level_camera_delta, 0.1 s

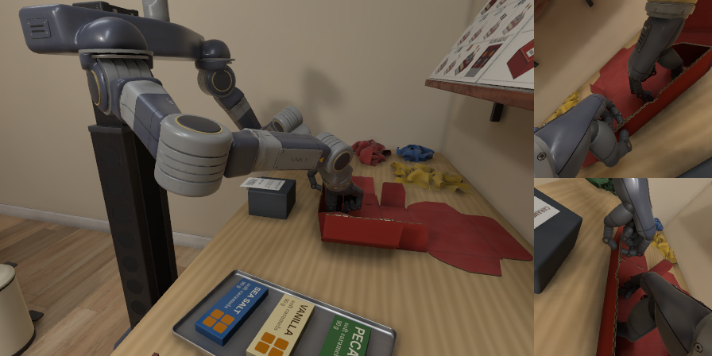R 178 361 681, 1 100 0, 54 -1 84, 47, tips 14 17 123, 23 79 125, 7 79 125, -10 41 64, -21 39 58. L 171 334 799, 6 100 -2, -93 6 35, 1, tips 18 -34 107, 19 -55 106, 6 -45 63, -10 -43 56, -22 -42 51. Base. Camera 378, 0 34 94, 100 1 0

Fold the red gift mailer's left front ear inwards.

R497516498499499501503t501498501i500501501m500500501r500500501l500500500 L504504498500502501503t500503500i500497501m500500500r500500500l500500500 B500500500
